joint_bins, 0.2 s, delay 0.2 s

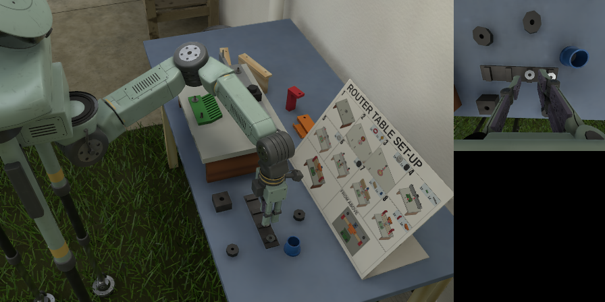R joints -23 106 93 102 75 84 -80, 666 -239 66, 0 0 -100, 3 -100 0, 32. Torso joints 585. Base. Camera 344 -894 1030, 21 67 -71, 96 -29 1

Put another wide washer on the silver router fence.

128 126 130 130 130 126 126 67 128 128 128 128
